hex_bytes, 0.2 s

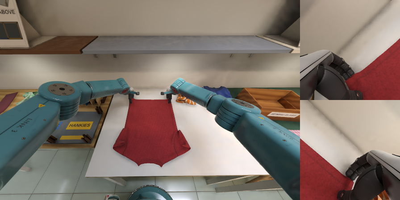R 141 539 529, 0 100 -5, 0 5 100, 37, tips 15 21 124, 21 73 125, 4 72 125. L -139 538 529, 0 100 -5, 0 -5 -100, 38, tips 15 -20 124, 21 -73 125, 4 -73 125. Base. Head 0 46. Camera 1339, 0 72 70, 100 0 0

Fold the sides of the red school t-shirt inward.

7FC84F7F87887FE8009FE8008008008008008008008008007FF7AC7F9878801800A088008008008008008007FD8107FA800800800800800
